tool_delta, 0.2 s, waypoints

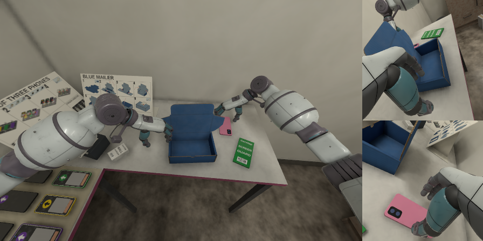R 272 587 566, 0 100 -1, -99 0 14, 74, tips 21 10 153, 30 105 155, 6 105 154. L -105 512 354, 2 100 4, -94 4 -33, 69, tips 21 -13 153, 30 -102 154, 5 -103 154. Base. Head -2 47. Camera 651, 0 73 69, 100 0 0

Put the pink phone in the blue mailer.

R505500500500501500512t501494500i500506500m500507500 L500500500500500500501t500500500i500500500m500499500 B500500500 E500500
